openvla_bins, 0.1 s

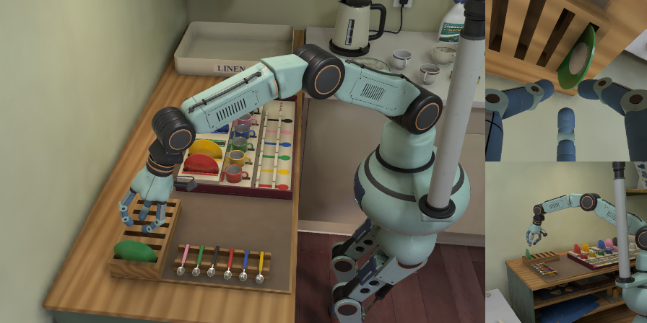R -237 137 1069, -38 81 46, -12 44 -89, 27, tips 0 -22 147, 19 11 146, -18 11 147. Base. Camera 940, 0 -78 -63

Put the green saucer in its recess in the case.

127 134 128 128 128 128 48 128 128 128 128 128 128 128 128 128 128 128 128
